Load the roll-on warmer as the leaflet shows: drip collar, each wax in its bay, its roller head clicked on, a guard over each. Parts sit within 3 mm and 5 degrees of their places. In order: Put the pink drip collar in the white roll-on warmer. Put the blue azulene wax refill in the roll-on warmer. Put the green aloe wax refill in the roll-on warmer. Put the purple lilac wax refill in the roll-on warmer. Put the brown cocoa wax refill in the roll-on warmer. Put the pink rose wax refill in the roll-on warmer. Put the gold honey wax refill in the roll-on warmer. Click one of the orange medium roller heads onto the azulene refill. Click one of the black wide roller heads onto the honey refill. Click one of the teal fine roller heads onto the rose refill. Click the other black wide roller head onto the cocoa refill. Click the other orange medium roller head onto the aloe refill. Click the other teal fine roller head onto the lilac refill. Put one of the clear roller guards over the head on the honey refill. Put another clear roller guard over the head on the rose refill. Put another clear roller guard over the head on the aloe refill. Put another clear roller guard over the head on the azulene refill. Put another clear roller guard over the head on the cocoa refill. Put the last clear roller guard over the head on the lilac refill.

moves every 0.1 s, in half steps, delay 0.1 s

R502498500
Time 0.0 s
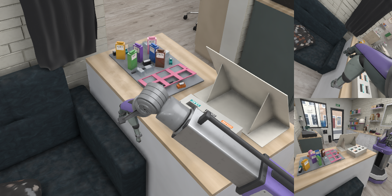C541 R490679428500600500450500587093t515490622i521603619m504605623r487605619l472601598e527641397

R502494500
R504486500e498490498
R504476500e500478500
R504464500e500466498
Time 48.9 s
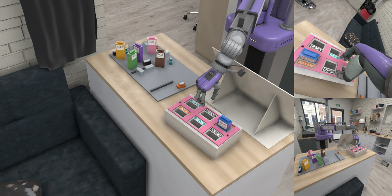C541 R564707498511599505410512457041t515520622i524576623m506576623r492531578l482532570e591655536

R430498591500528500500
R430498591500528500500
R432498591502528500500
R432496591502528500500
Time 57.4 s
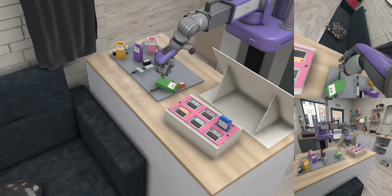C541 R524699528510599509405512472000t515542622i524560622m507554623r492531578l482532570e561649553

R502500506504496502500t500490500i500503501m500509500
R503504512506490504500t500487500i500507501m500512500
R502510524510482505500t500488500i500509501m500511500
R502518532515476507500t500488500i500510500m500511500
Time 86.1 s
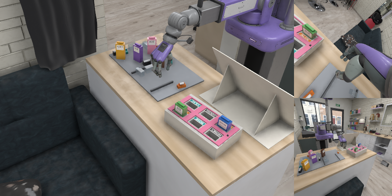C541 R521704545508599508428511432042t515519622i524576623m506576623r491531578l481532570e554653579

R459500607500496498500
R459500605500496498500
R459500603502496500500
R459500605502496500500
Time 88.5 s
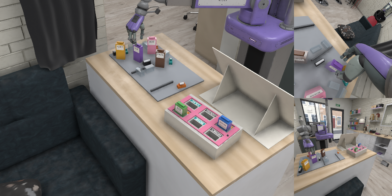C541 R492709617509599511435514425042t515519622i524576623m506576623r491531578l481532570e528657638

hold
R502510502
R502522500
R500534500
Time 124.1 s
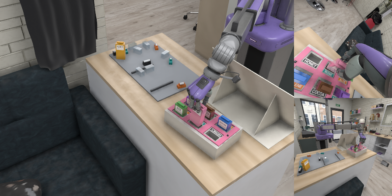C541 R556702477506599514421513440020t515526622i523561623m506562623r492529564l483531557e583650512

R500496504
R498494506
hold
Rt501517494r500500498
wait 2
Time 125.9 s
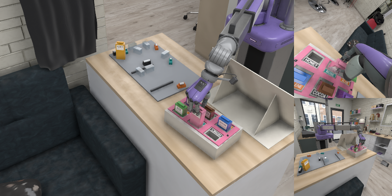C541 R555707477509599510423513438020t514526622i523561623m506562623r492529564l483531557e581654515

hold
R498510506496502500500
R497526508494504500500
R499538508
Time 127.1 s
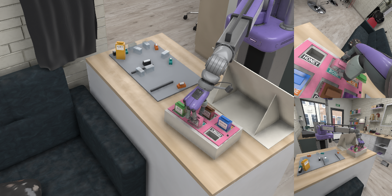C541 R555718478509599507422512439023t514525622i524562623m506563623r492529564l483531556e581665517

Ri500501500m500501500r500500499l500500501
Rt500499500m500501500r501500500l500500501
Rt500497500i500503500m500503500
Rt501493500i500508500m500508500r500500503l500500502
Rt501494500i500511500m500509500l501499506
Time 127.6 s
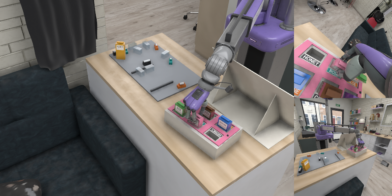C541 R555718478509599507422512439026t514523622i524563623m506565623r492529564l482531557e581665517

Rt501498500i500508500r499501509l500500510
Rt501501500l500500505
Rt500503500l500501503
R500494504t500502500r500501503l500501502
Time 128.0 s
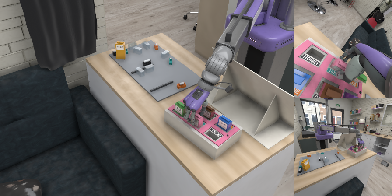C541 R555718478509599507422512439040t515519622i524574623m506574623r492530574l482531564e581665517

R498480504r500502504l500502506
R497462510500504500500t500499500i500502500m500502500
R484446531500512498500l500501502
R472442554500522500500l500500502
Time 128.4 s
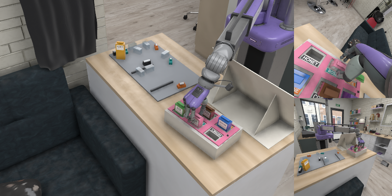C541 R554713479510599507420512441040t515520622i524575623m506575623r491532578l482532569e580659519

R459458573500532500500
R454480581500538500500
R450494586500540500500
R450498588500538500500
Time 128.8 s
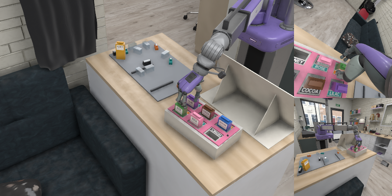C541 R546707494511599504409512460041t515520622i524576623m506576623r491532578l482532571e576655529

R450498588500538500500
R450498588502540500500
R450498586502540500500
R450498586502540500500
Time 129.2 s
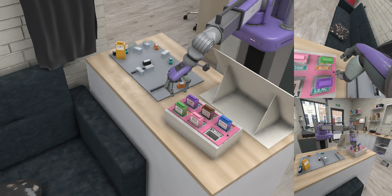C541 R535707511512599501402512487041t515520622i524576623m506576623r491532578l482532571e569655540

R450498588502540500500
R450496588500540500500
R450496588500538500500
R450498588502538500500
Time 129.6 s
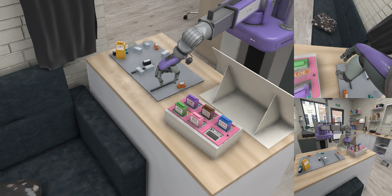C541 R525706528512599497402513515041t515520622i524576623m506576623r491532578l482532571e562654550

R450498586502538500500
R450498586502540500500
R450498588500540500500
R452498586500538500500
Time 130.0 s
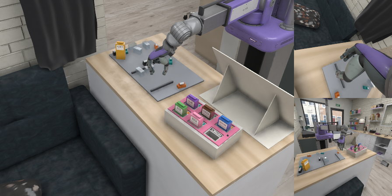C541 R516706543512599494408513538041t515520622i524576623m506576623r491532578l482532571e554654557

R452498588502538500500
R452496586502538500500
R452496586500540500500
R450498586500540500500
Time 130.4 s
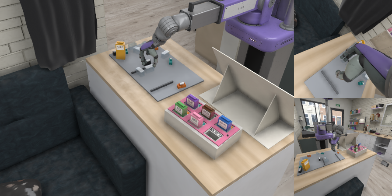C541 R506706560510599491422513561041t515520622i524576623m506576623r491532578l482532571e544654567

R452498586502538500500
R452498586502538500500
R452498586500538500500
R452498586500540500500
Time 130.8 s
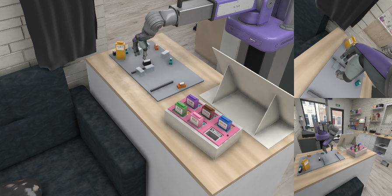C541 R495706578508599489442514581041t515520622i524576623m506576623r491532578l482532571e532654577

R452498586500540500500
R452496586502540500500
R452496586502538500500
R452498586500538500500
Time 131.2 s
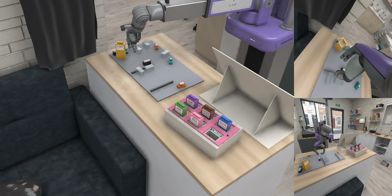C541 R485706595505599487467514593041t515520622i524576623m506576623r491532578l482532571e518654588

R454498585500538500500
R454498585500538500500
R454498581502536502500
R457502575502534500500
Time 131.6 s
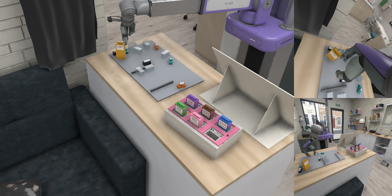C541 R475706612501599485494515599041t515520622i524576623m506576623r491532578l482532571e503653601

R472514552500526500500
R486522529500514500500
R495518512
hold
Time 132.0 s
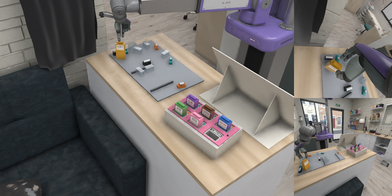C541 R468708623499599486512514598041t515520622i524576623m506576623r491532578l482532571e493656610

hold
hold
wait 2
R504498500
hold
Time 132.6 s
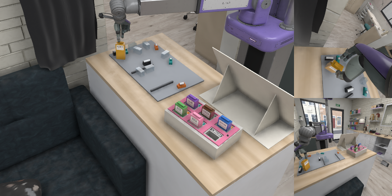C541 R468709624499599486512514598041t515520622i524576623m506576623r491532578l482532571e493657610

hold
R502498500
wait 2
R502508502500502502500
R502520502
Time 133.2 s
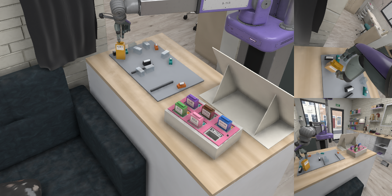C541 R468710623499599486512514598041t515520622i524576623m506576623r491532578l482532571e494657609

R502532502
R502538500
R500534500
R500524502
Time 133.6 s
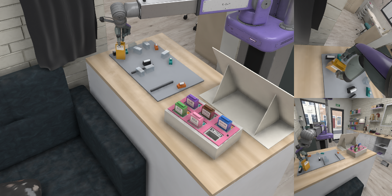C541 R468716623498599486513514598041t515520622i524576623m506576623r491532578l482532571e494662609

R502512502
hold
hold
Rt500503500i500497500m500496500
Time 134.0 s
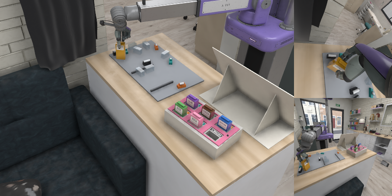C541 R468719623498599486513514598041t515520622i524576623m506576623r491532578l482532571e494665609

Rt500505500i500496500m500494500
Ri500496500m500494500
Rt500504500i500496500m500494500
Rt500503500i500496500m500494500
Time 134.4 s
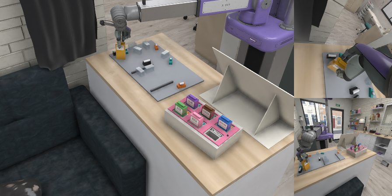C541 R468719623498599486513514598030t515524622i524571623m506569623r491532578l482532571e494665609

Rt500503500i500496500m500494500
Rt500504500i500496500m500494500
Rt500501500i500496500m500499499
Rt500499500i500496500m500500499
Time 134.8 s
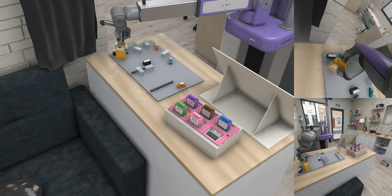C541 R468719623498599486513514598024t515526622i524567623m506564624r491532578l482532571e494665609

Ri500496500
Rt500502500i500499500m500499500
Rt501509498i500498499m500496499r500499498l501500499
Rt501515496i499496499m500494498r500499496l501499497
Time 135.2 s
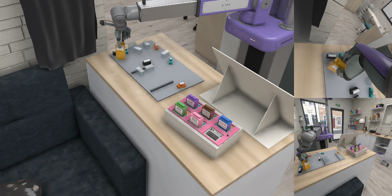C541 R468719623498599486513514598023t515526622i524564623m506564623r492532578l482532570e494665609

Rt502516495i499493498m500492497l502499496
Rr500499496l502499496
Rt501514496i499491498m499491497r500499496l502500496
Rr500499496l501499496
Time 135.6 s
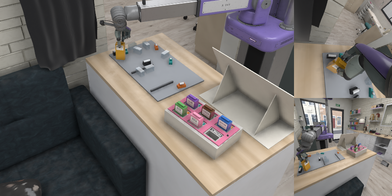C541 R468719623498599486513514598020t516528622i524564623m506564623r492530574l483531565e494665609

Rr500499496l501499496
Rt501515495i499492498m500492497r500499496l501499496
R502496502r500499496
R504480500r500499496
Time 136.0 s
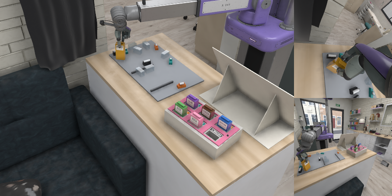C541 R468719623498599486513514598020t515528622i524564623m506563623r492529570l484530560e494665609

R507460491500496500500r500499496l500501499
R520444469500486500500
R536440445500476500500
R551452424500466500500r500500497l500501499
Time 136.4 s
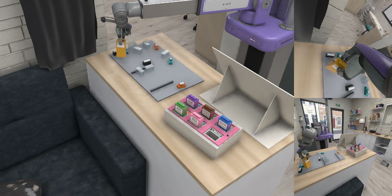C541 R472710617499599486504514599020t515528622i524564623m506563623r492528567l483530558e499657604

R558470412500462498500
R558478408500460498500
R560480408500460498500
R560482410500460498500r500501498
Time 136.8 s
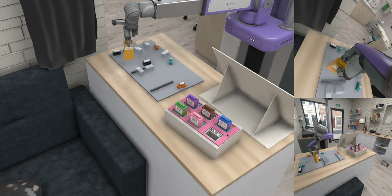C541 R483705599504599487477513596020t515528622i524564623m506563623r492528565l483531557e514653590

R558482408500460498500
R558480408500458498500
R558478408500460500500
R560480408500460500500
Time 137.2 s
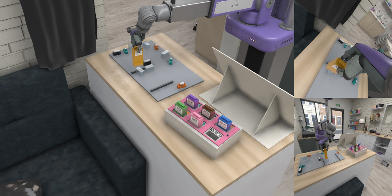C541 R494702582508599490453513587020t515528622i524564623m506563623r492529564l483531556e526651579

R560480408500460498500
R560480408500458498500
R558480410500460498500
R558480410500460498500
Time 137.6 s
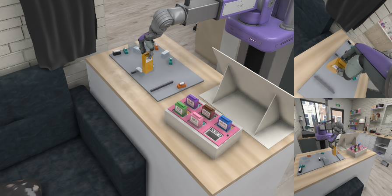C541 R506698563511599493430512571020t515528622i524564623m506563623r492529564l483531556e540648566

R558480408500460498500
R560480408500458500500
R560480408500460500500
R560480410500460500500
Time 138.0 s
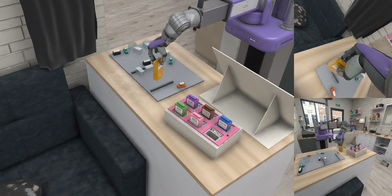C541 R520694541513599499411512545020t515528622i524564623m506563623r492529564l483531556e556644551

R558480410500460498500
R558480410500458498500
R560480408500460500500
R560480408498460500500
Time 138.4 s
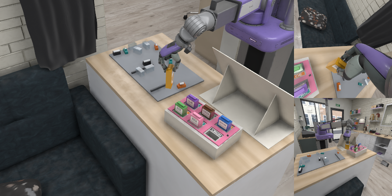C541 R532691522513599504402512518020t515528622i524564623m506563623r492529564l483531556e568641539

R560480410500460500500
R558480410500458500500
R558480410500460500500
R558480410500460498500
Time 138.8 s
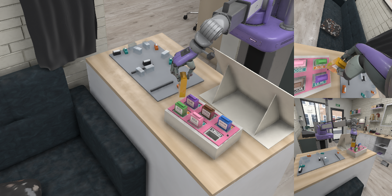C541 R544687502511599508401512489020t515528622i524564623m506563623r492529564l483531556e578638527

R558480410500460498500
R560478410500460500500
R560478410498460500500
R560480410498460500500
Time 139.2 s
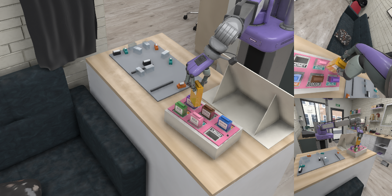C541 R556683483508599512408512462020t515528622i524564623m506563623r492529564l483531556e586634514

R558488412500460500500
R558508412500460500500
R553532420500464500500
R536564443498474500500
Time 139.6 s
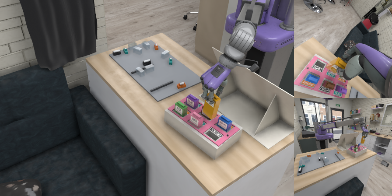C541 R566684467505599514421512440020t515528622i524564623m506563623r492529564l483531556e592634504

R520582469498486500500
R507576491498494500500
R502554502
R500528504
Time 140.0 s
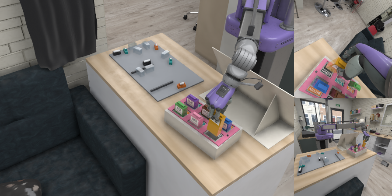C541 R570700460503599514427512433020t515528622i524564623m506563623r492529564l483531556e595649499

hold
hold
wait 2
R500496504
R498494506
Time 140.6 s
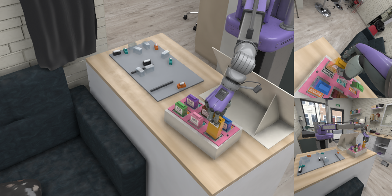C541 R570702460503599514427512433020t515528622i524564623m506563623r492529564l483531556e595650499

hold
hold
hold
R502502504500502502500
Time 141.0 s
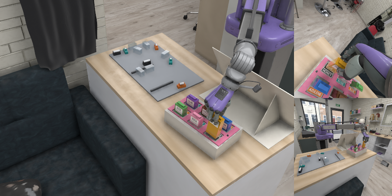C541 R570701461503599514427512433020t515528622i524564623m506563623r492529564l483531556e595650499

R504506504
R504510504
R502510502500500502500
R502506500t500514495m500491496
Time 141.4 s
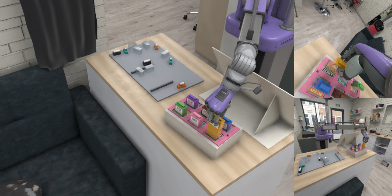C541 R571704461502599514426511434020t515528622i524564623m506563623r492529564l483531556e596652499

R504502498
R502502500500500498500
R500504504498500496500
R495506510494500494500
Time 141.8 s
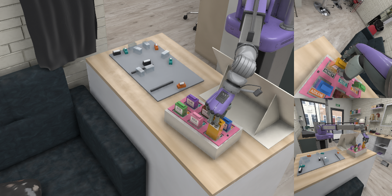C541 R571705460502599514426511434020t515527622i524563623m507563623r492529564l483531556e596653498

R493506513492500495500
R495502510
R498498506498500498500
hold
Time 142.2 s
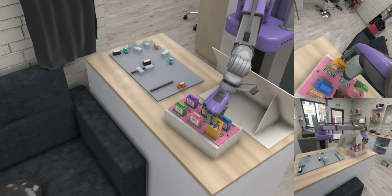C541 R570707462505599510426511433020t515527622i524563623m507563623r492529564l483531556e594655502

hold
R498512504496502498500
R496526506494504496500t501515496i499493499
R496538506
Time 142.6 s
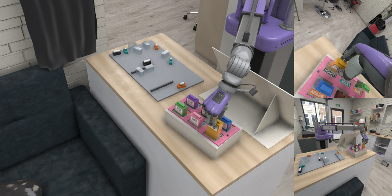C541 R569710462507599508426511434020t515528622i524563623m507563623r492529564l483531556e593657503

R498540504
R500536502
R500522502
R500512504
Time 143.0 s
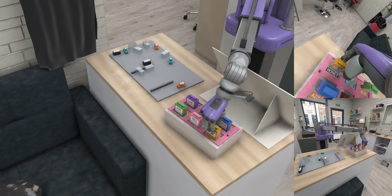C541 R569717462507599508425510434020t515527622i524563623m507563623r492529564l483531556e593664503

R500506504t502512497i499496499m499494498
Rt501504499i500499500m500498499
Rt500499500i500501500m500501500r500500501
Rr500500501
Rt500499500i500501500m500501500r500500499
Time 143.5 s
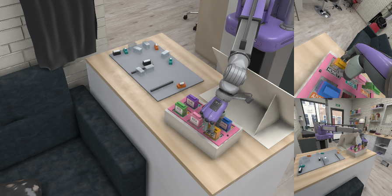C541 R569718462507599508425510434024t515525622i524564623m507565623r493529565l483531557e593665503

Rt500499500i500501500r500500499
Rt500497500i500503500m500503500
Rt500494500i500508500m500507500r500500503l500500503
Ri500509500m500508500r499501507l500500504
Rt500497500r499501505l499500509
Rt501500500r499500503l500499507
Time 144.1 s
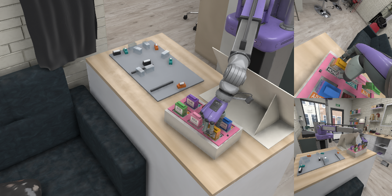C541 R569718462507599508425510434036t514520622i524571623m507571623r492529568l483531559e593665503

Rr500501503l500500506
R500494502t500501500r500501503l500501504
R500480504t500501500r500501503
R500460506t500502500i500497500m499498500r499501504l500502504
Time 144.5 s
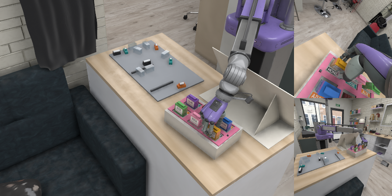C541 R569718462507599508425510434038t515520622i524574623m507574623r492530574l482531567e593664503

R497434518500494500500t500503500i499496500m499499500
R495420536500488500500t500508498i499494499m500496499r500500499l501500501
R487426565498478500500t500502500i500499500m500499500r500500501l500500501
R482446589498470502500r500500501
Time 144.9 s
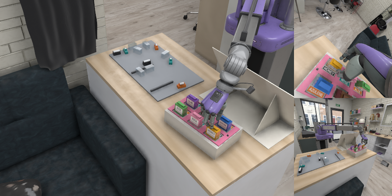C541 R569705467507599508429510430029t515526621i523569623m506571622r491531577l482532569e591652511

R479472604496464502500
R477490608496462502500
R478500610498462500500r500500499
R478502610498462500500
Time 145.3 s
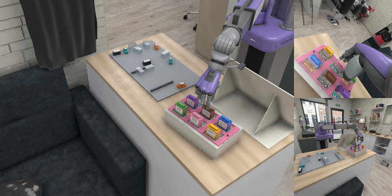C541 R565700484503600507446507416032t515524622i524571623m506571623r491531579l481532570e586650529

R478502610498462500500
R478502610498460500500
R477502608498462500500
R477502608496462500500
